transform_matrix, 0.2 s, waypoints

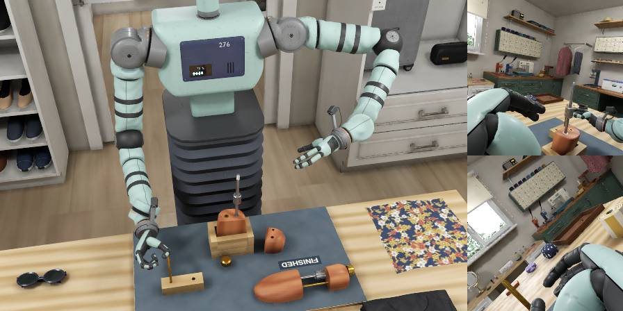R 536 -211 110, 77 64 -4, 64 -77 -1, 9, tips 15 24 90, 15 55 91, 5 37 62. L 328 202 232, -21 -85 -48, -89 37 -28, 81, tips 13 10 103, 18 -89 104, 3 -89 105. Base. Camera 1423 -167 1153, -77 13 -62, 17 98 -1
right matrix: 0.038 0.643 0.765 0.536 0.016 -0.766 0.643 -0.211 0.999 -0.012 -0.039 0.110; gripper: 0.009; thumb: 0.015 0.024 0.090; index: 0.015 0.055 0.091; middle: 0.005 0.037 0.062
left matrix: -0.416 -0.886 -0.205 0.328 -0.372 0.371 -0.851 0.202 0.830 -0.278 -0.484 0.232; gripper: 0.081; thumb: 0.013 0.010 0.103; index: 0.018 -0.089 0.104; middle: 0.003 -0.089 0.105
base: 0.000 0.000 0.000

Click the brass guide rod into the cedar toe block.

right matrix: 0.047 0.657 0.752 0.550 0.015 -0.753 0.657 -0.199 0.999 -0.020 -0.045 0.108; gripper: 0.001; thumb: 0.015 0.027 0.089; index: 0.015 0.050 0.090; middle: 0.005 0.037 0.060
left matrix: -0.416 -0.886 -0.206 0.328 -0.371 0.372 -0.851 0.202 0.830 -0.277 -0.483 0.232
base: 0.001 0.001 0.000
